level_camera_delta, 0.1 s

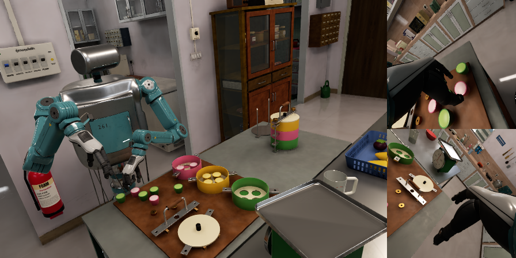R -369 413 736, -1 100 0, 77 0 -64, 96, tips 15 -12 123, 21 106 124, 4 106 125. L -349 643 966, 0 100 0, 48 0 88, 34, tips 15 -13 124, 15 -80 125, 7 -44 74. Base. Camera 714, -4 38 92, 99 11 0

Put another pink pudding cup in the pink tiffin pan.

R500500500 L500513500500501501501t500500500i500500500m500500500
